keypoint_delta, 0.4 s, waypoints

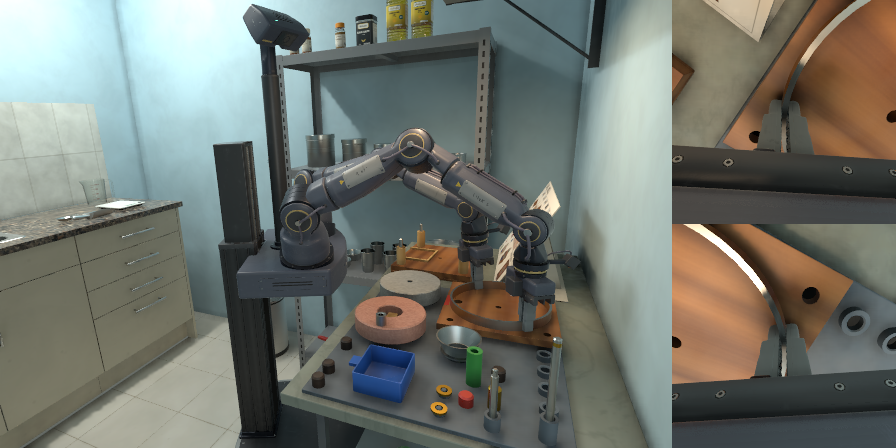R 401 456 790, 0 100 0, 11 0 -99, 5. L 373 455 1017, 10 99 1, 11 0 -99, 5. Base. Camera 503, -1 25 97, 100 5 0

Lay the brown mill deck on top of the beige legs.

R479422507500499495499499504 L482421508499500504499499495 B500500500
